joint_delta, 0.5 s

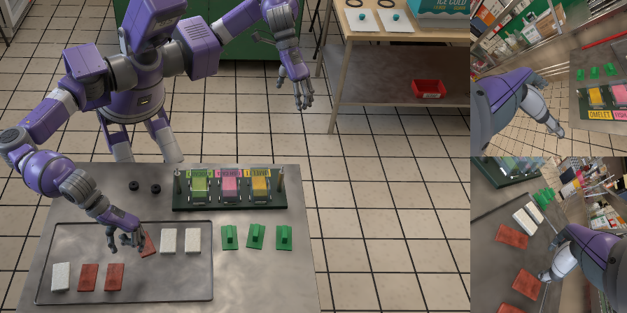R joints 110 62 -69 90 92 -58 -45, 620 -287 907, 33 -16 -93, 46 89 0, 34, tips 15 13 124, 15 81 125, 6 43 74, -10 41 66. L joints 20 123 39 104 107 -70 35, 500 294 1133, 0 0 -100, -100 0 0, 96, tips 15 12 123, 21 -106 124, 4 -106 125, -13 -107 122. Torso joints 314. Base. Camera 1419 -445 2019, -61 37 -70, 50 87 3

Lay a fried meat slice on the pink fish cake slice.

R469502498393564519361501t500500500i500500500m500500500r500500500 L499500499501499501501500 T501 B500500500
